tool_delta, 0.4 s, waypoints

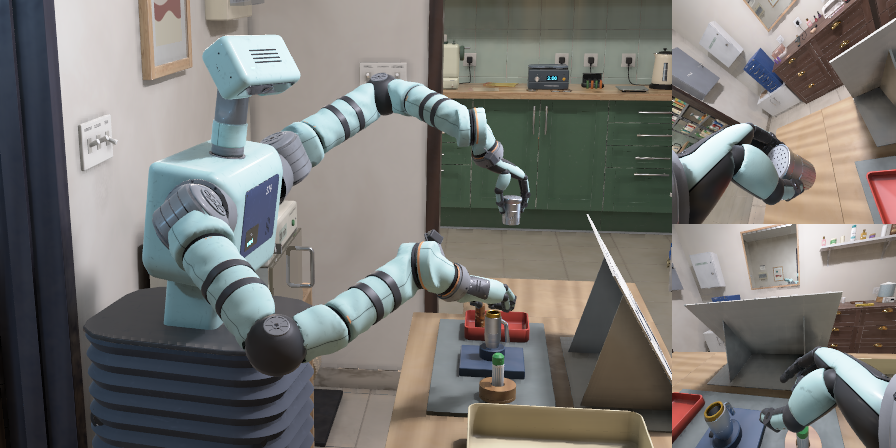R 271 560 1630, 25 64 72, 94 0 -33, 25, tips 13 13 104, 13 65 105, 6 36 62. L 365 476 2014, 0 100 0, -91 0 -42, 27, tips 11 -20 104, 18 -61 105, 3 -59 105. Camera 729, 0 24 97, 100 1 0

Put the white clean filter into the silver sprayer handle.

R434516481499500501501t500500500i500500500m500500500 L500500500500500500486t503476492i499517496m501509497
